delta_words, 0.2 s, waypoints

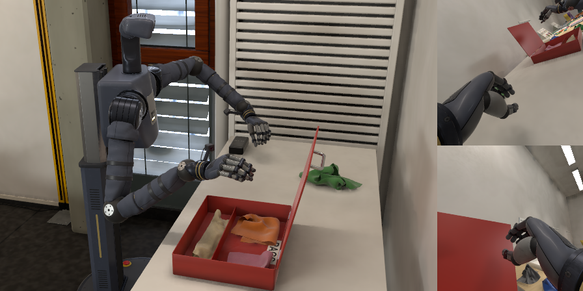R 95 655 1384, 90 29 -32, 7 -83 -55, 24, tips 15 28 124, 21 66 125, 4 66 125, -12 67 122, -28 69 109. L 177 840 2101, 13 83 -55, -43 55 72, 21, tips 15 -28 125, 21 -64 126, 4 -65 126, -13 -64 121, -28 -67 110. Base. Camera 1747, 0 38 93, 100 0 0

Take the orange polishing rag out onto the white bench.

R right 16 down 29 away 27 tipaway 1 ccw 5 tipleft 12 open 1t500500501i500500500l500500500 L right 0 close 1t500500500i500500500m500500500r500500500 B500500500
